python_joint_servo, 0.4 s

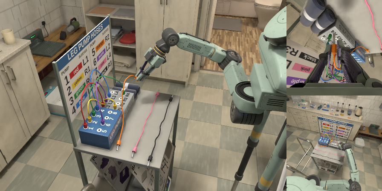R joints 87 93 -62 110 102 -77 -20, 719 -179 172, 56 26 -79, -66 72 -23, 14. Torso joints 595. Camera 479 859 858, 17 -78 -60, -98 -20 -1
arm.servo_j([1.515, 1.626, -1.090, 1.915, 1.784, -1.341, -0.351])
arm.gripper.move(0.014)
torso.move(0.595)

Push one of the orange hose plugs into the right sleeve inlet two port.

arm.servo_j([1.542, 1.481, -1.122, 2.105, 1.596, -1.104, -0.033])
arm.gripper.move(0.007)
